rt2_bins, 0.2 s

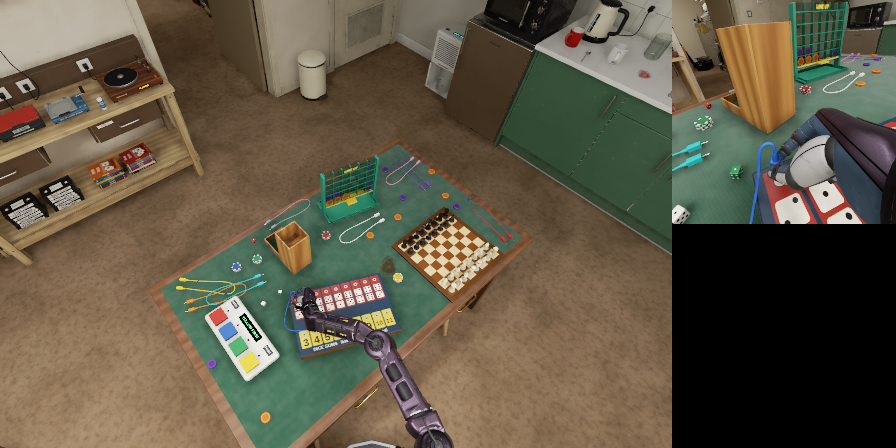R 762 -116 77, 62 36 -70, 52 -85 2, 1, tips 13 29 105, 13 50 106, 6 37 56, -8 35 49, -18 34 45. Base. Camera 125 115 1472, 49 -32 -81, -55 -84 0

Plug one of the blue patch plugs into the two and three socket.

0 128 128 125 128 128 128 255 128 128 128 128 128 128 128 128 128 128 128 128 128 128 128 128 128 128
